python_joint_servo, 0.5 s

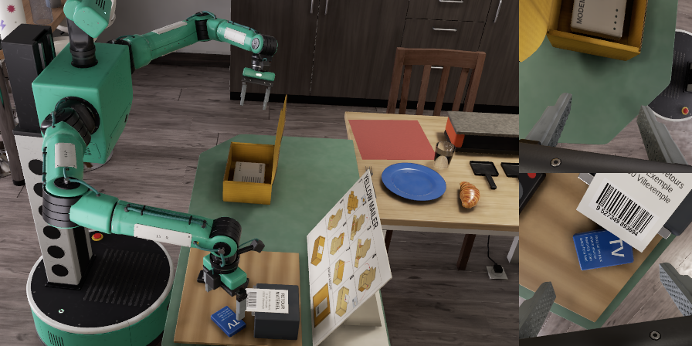R joints 114 69 -123 73 101 -83 -47, 590 -638 103, 1 0 -100, 74 -68 0, 110. L joints 94 53 -84 101 115 -84 -39, 565 214 183, -11 -41 -91, -99 -1 12, 70. Torso joints 538. Base. Camera 731 -1631 1208, -6 81 -58, 99 10 4
right.servo_j([1.996, 1.212, -2.142, 1.266, 1.764, -1.445, -0.828])
right.gripper.move(0.110)
left.servo_j([1.645, 0.931, -1.474, 1.764, 2.005, -1.468, -0.684])
left.gripper.move(0.070)
torso.move(0.538)
base.move(0.000, 0.000, 0.000)

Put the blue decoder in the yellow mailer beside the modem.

right.servo_j([1.908, 1.219, -2.138, 1.277, 1.752, -1.353, -0.822])
right.gripper.move(0.098)
left.servo_j([1.645, 0.930, -1.474, 1.763, 2.005, -1.468, -0.684])
